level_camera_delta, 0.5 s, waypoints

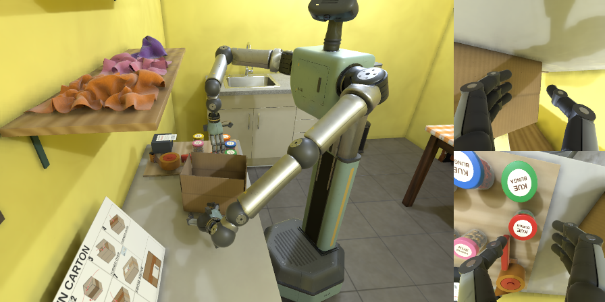R -68 652 1174, 0 100 -1, 32 -1 -95, 77, tips 0 -48 145, 23 46 147, 0 47 147, -23 46 147. L -107 711 743, -38 42 82, -91 0 -42, 59, tips 0 39 145, 23 -38 147, 0 -38 147, -23 -38 147. Base. Camera 786, 0 50 87, 100 1 0

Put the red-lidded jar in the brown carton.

R490509517500454500501t500500500i500500500m500500500r500500500 L500500500500500500501t500500500i500500500m500500500r500500500 B500500500
